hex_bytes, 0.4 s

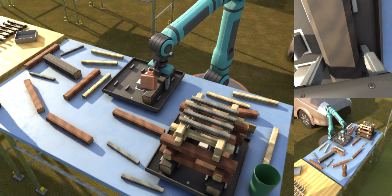R 58 798 961, 0 100 0, 88 0 -47, 64. Base. Camera 849, 0 68 74, 100 1 0

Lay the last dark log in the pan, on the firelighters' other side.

7FE80267D7FD80780069F800800800
